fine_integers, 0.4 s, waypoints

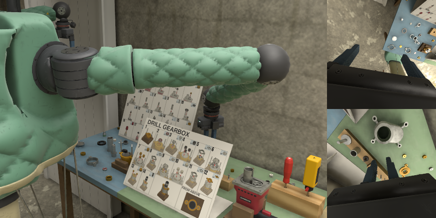R 729 -341 141, 0 0 -100, 85 -53 0, 25. L 625 476 481, 0 0 -100, -3 -100 0, 110. Base. Camera -545 -955 762, 78 53 -32, 57 -82 1
72855,-34144,14053,-27485,-15194,-19,2490,62545,47616,48088,31392,-466,-5,11000,0,0,0

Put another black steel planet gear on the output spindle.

75633,-48277,9406,-27516,-15208,-38,2490,62493,47579,47988,31388,-468,-18,11000,1,1,-1
